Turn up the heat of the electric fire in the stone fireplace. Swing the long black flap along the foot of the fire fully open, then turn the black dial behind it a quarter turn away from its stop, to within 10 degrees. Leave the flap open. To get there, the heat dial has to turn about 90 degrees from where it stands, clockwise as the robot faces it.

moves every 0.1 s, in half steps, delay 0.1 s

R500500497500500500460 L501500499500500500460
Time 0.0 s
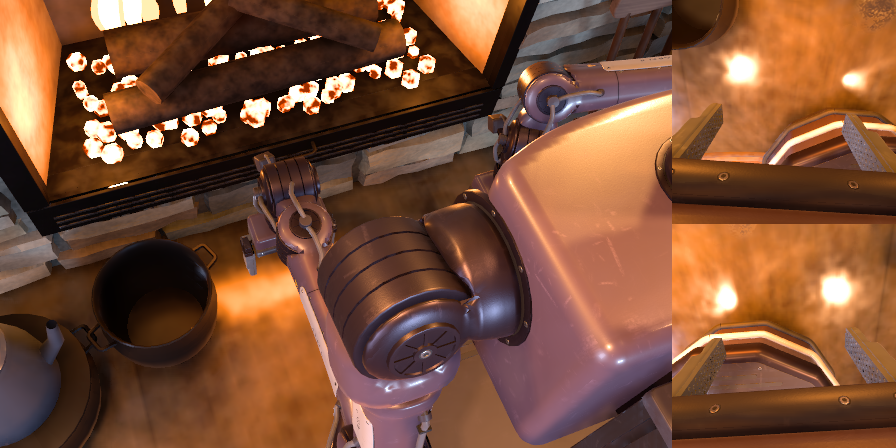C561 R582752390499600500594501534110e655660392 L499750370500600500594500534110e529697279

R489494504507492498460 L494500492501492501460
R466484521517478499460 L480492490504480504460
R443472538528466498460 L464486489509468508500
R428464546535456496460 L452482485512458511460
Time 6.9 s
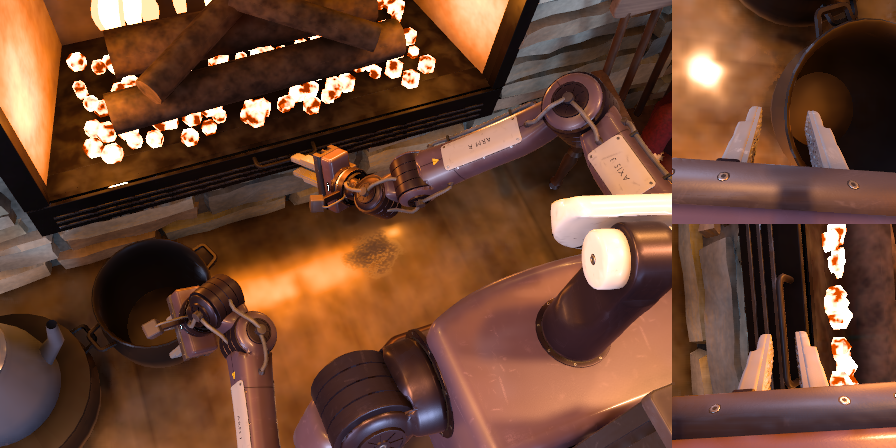C561 R499787438434547559482414548020e605702403 L446806353455589501467483593039e499763267

R480516517e488564487 L483538498
R484514515e486558485 L487532499499500501500
R491506508 L493518499
R499504501
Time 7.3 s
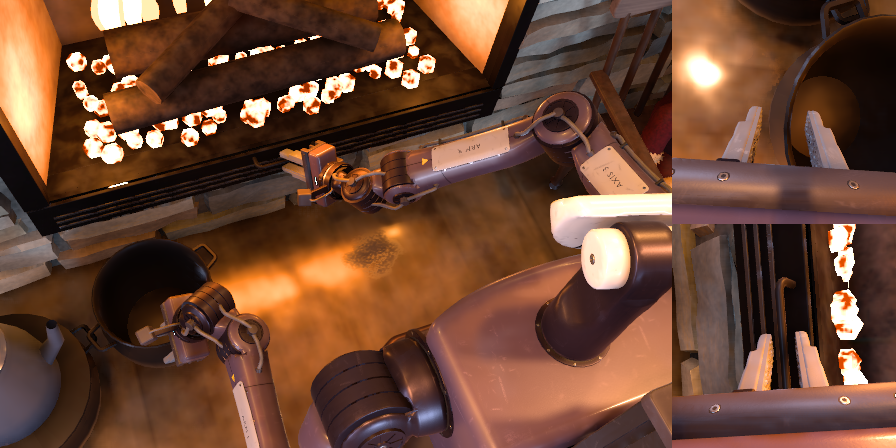C561 R494790442434547559482414548020e605709401 L443813353455589500467483593039e503765270

L500502497
hold
hold
hold
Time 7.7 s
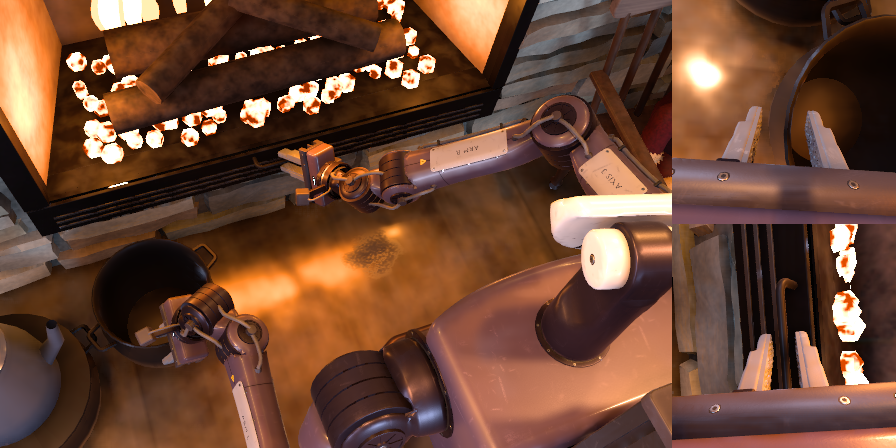C561 R494790442434547559482414548020e605709401 L442813353455589500467483593039e503765270

hold
R504498498
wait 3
R500500497500500500480 L501500499501500501460
hold
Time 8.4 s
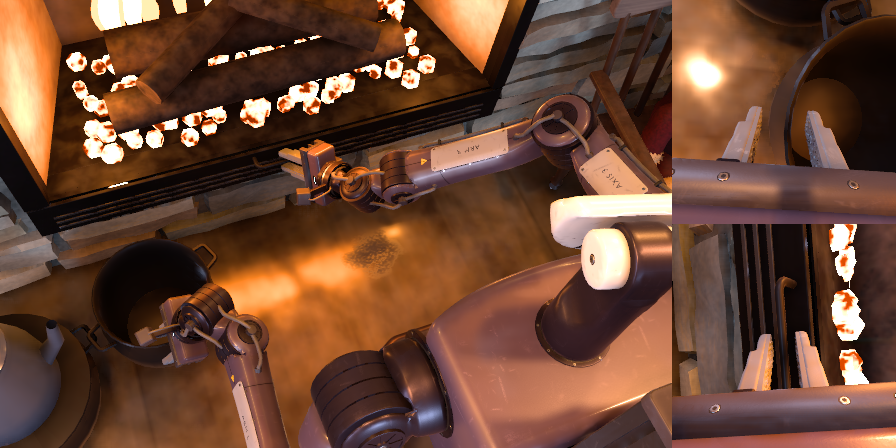C561 R494790442434547559482414548020e605709401 L442813353454589500467483593039e503765270

R503500497 L501502499
hold
hold
hold
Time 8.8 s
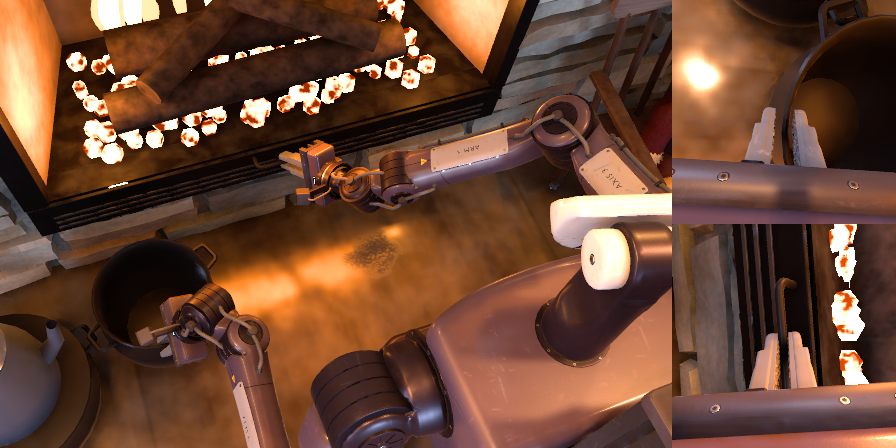C561 R494790442434547559482414548008e605709402 L442813354454589502468481593006e503765270

hold
R503502500
R505504494501500501500 L505504488
R509508481506500502500 L507504483497498497500
R514520467510500504500 L508504475
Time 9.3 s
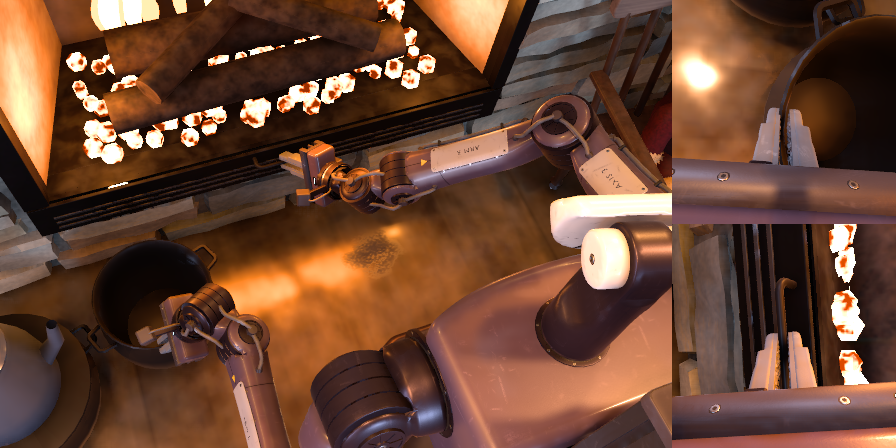C561 R494790441433545560483413546008e605709401 L442813353454589502468481593006e504765269

R518534452513500506500e498562485 L512504465
R518546455515500508500e499584477 L515504459
R516556461516500509500e492592466 L516504458
R511560472519500509500e484598454 L515504462
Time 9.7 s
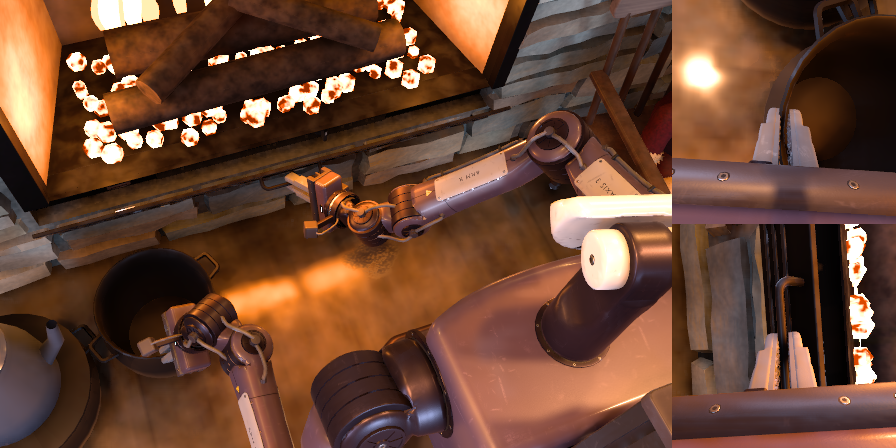C561 R498799432432535564486408536008e605720399 L444813347454589502467481593006e508764265

R509562481519500509500e481604443 L512504471
R504560493519500509500e477606429 L510504480
R500558500519500509500e473606412
R499546504516500509500e473594407 L505504488
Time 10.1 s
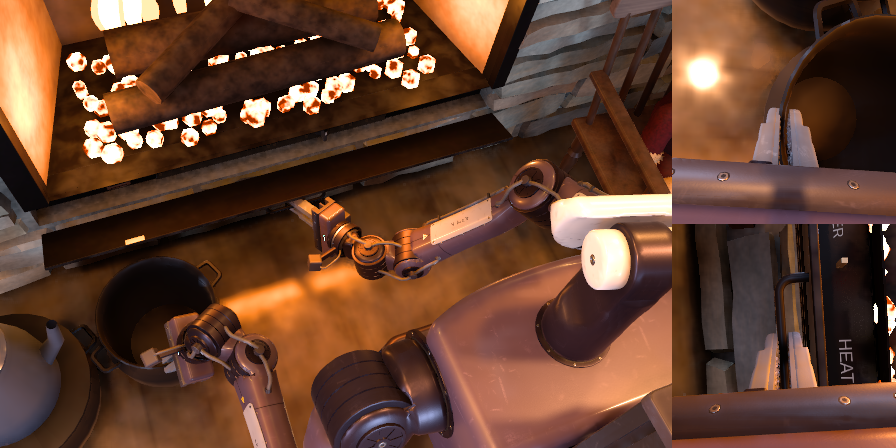C561 R499813430430521568491403521008e601740386 L446813344454589501467481593006e509763262

R500532506512500508500e472574411
R501516501506500505500e477548429
R503504497e485526457
hold
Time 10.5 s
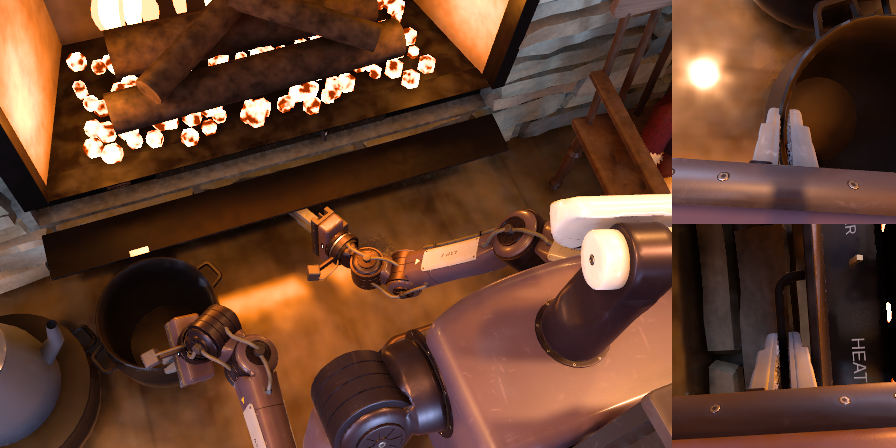C561 R498818432430514570494401514008e597749374 L446813344454589501467481593006e510763262

hold
hold
R507498493499500501512 L502502491499500499534
R508500491 L502502494
R509502490e497518473
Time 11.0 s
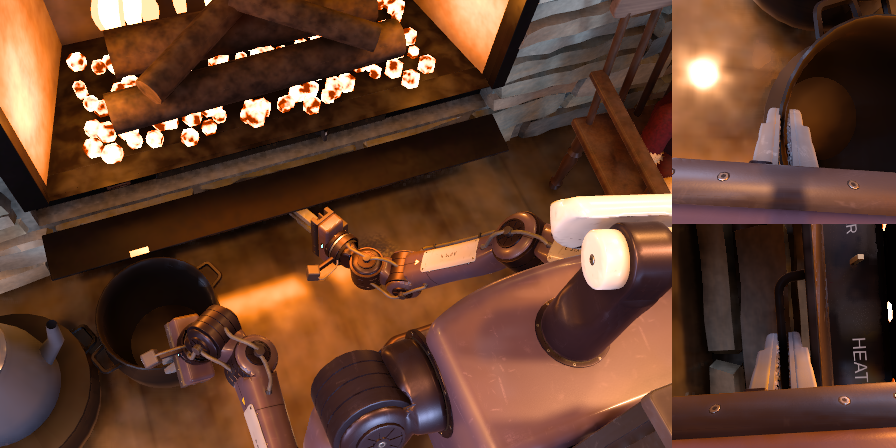C561 R498818432430514570494401514008e597750374 L445813344454589502467481593006e510764262

R510504485e500520473 L504498496
R514502469e510518485 L507486498
R515488459e521512497 L514472499
R517484448499500501500e526508504 L523456499
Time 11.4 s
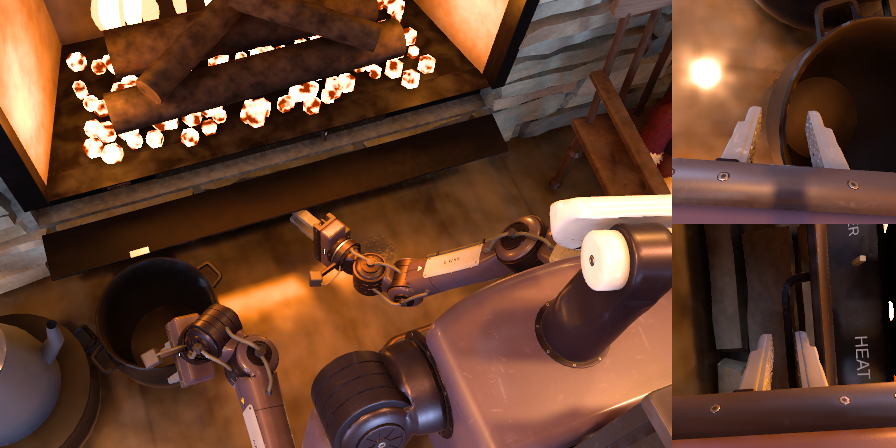C561 R500819426430515570494401515020e601752374 L447810344454589501467482593040e507762260

R519478448495502503500 L531444498
R518454468482510514500 L534438498
R518428492469518523500 L534438498
R526412513461522529500 L528446498
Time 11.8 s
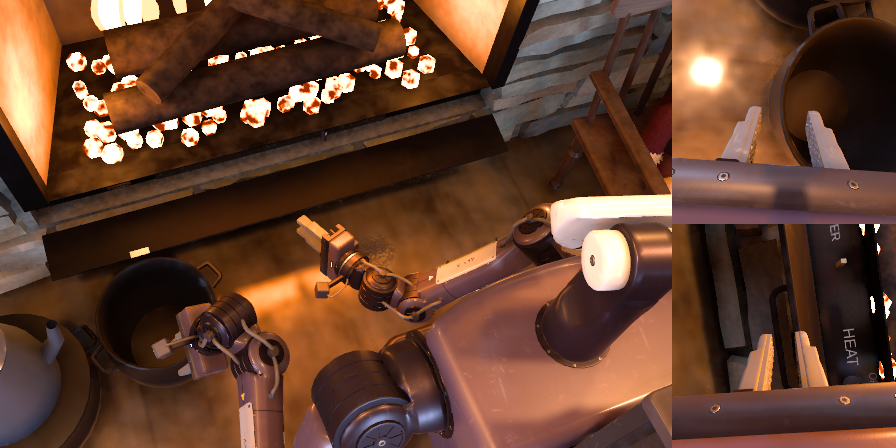C561 R504810420434519573505404529020e610749382 L454796344454589501467482593040e493754255

R534416525460526534500e555484535 L521458497
R529442536463528536500e535498512 L513478498
R523468544466530539500e518516489
R520484547467532540500e507524477
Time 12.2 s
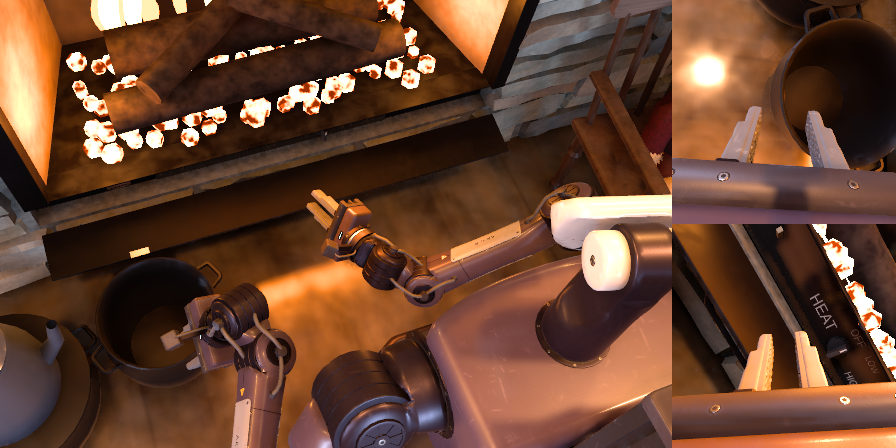C561 R510797427444525579537422551020e619747386 L457790344455589501467482593040e488750255

R519488548467534540500e501524477
R519488548467534540500e500522479 L500500497
R520488547467532540500
R520488547467532540500
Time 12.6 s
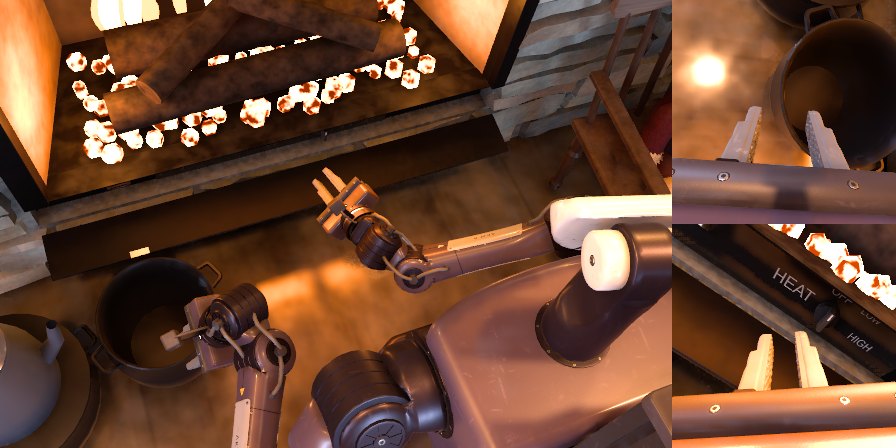C561 R514794439456531585570453553020e620751383 L457790344455589501467482593040e488750255

R518488546468532539500
R517488544468532539500
R517490547468532539500
R506502556475524528500
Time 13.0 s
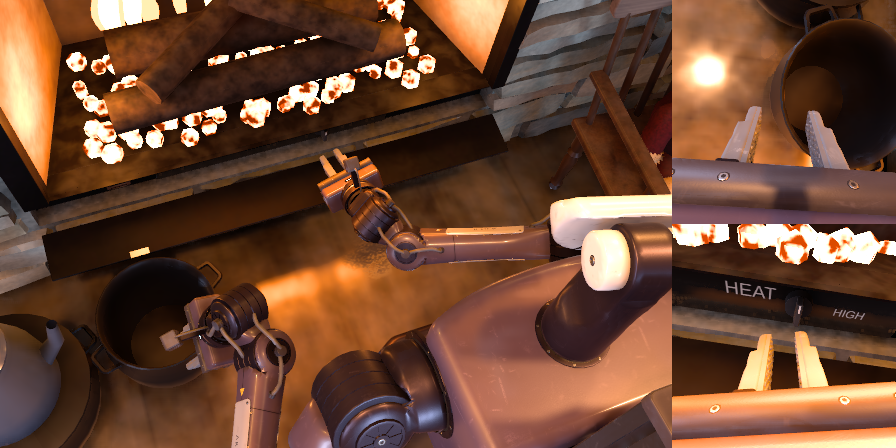C561 R517792448466539586589485542020e620754380 L457790344455589501467482593040e488750255

R494516561484514518500
R489520552492506509500
R489516536
R490512529
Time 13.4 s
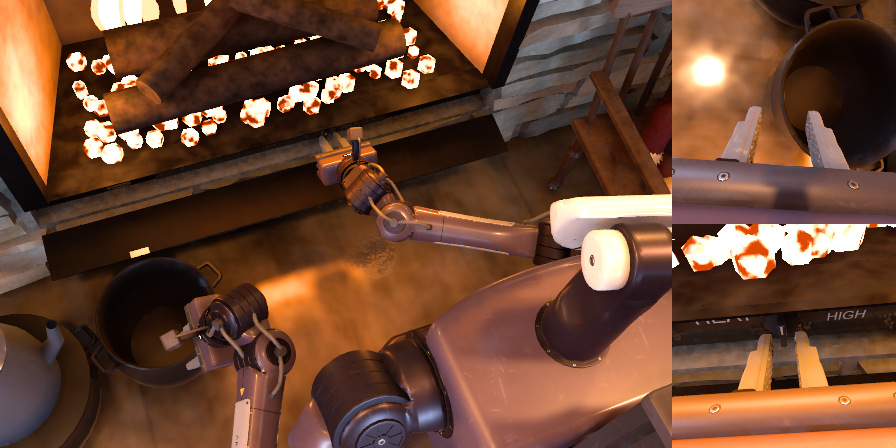C561 R516796461469545584594500534020e613754377 L457790344455589501467482593040e488750255

R492510525503500500500
R495504514
R499500501
hold
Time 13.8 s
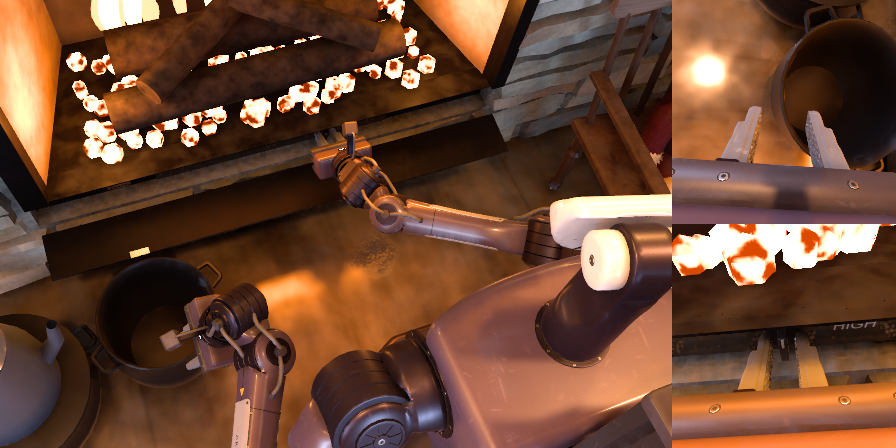C561 R514798464469544584594500534020e609753377 L457790344455589501467482593040e488750255

hold
R503496500500500500480
hold
R504496501
hold
